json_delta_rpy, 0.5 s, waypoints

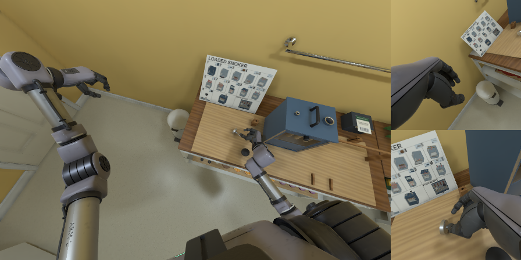R 370 -388 92, 66 32 -69, 30 -94 -16, 13, tips 15 27 124, 22 65 126, 5 43 74, -11 40 66, -27 38 59. L 682 240 378, 6 -8 -100, -53 84 -10, 28, tips 15 -25 125, 22 -69 126, 5 -68 125, -11 -41 66, -27 -38 59. Base. Camera 213 -19 838, 34 -12 -93, -33 -94 0

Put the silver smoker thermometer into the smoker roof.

{"right": {"position": {"x": 6.0, "y": 2.7, "z": 1.1}, "rotation": {"roll": -3.5, "pitch": 6.7, "yaw": 0.1}, "grip": 0.26, "thumb": {"thumb_x": 0.0, "thumb_y": -8.9, "thumb_z": 0.0}, "index": {"index_x": 1.0, "index_y": 9.5, "index_z": 0.0}, "middle": {"middle_x": 0.0, "middle_y": 0.0, "middle_z": 0.1}, "ring": {"ring_x": -0.1, "ring_y": 0.0, "ring_z": 0.1}, "little": {"little_x": 0.0, "little_y": 0.0, "little_z": 0.1}}, "left": {"position": {"x": -0.1, "y": -0.4, "z": -0.3}, "thumb": {"thumb_x": 0.1, "thumb_y": -0.1, "thumb_z": 0.0}, "index": {"index_x": -0.3, "index_y": 0.0, "index_z": 0.0}, "middle": {"middle_x": 0.0, "middle_y": -0.1, "middle_z": 0.0}, "ring": {"ring_x": -0.2, "ring_y": 0.1, "ring_z": -0.5}, "little": {"little_x": -0.3, "little_y": -0.1, "little_z": -0.2}}, "base": {"forward": -0.1, "left": -0.3, "turn_left": 0.0}}
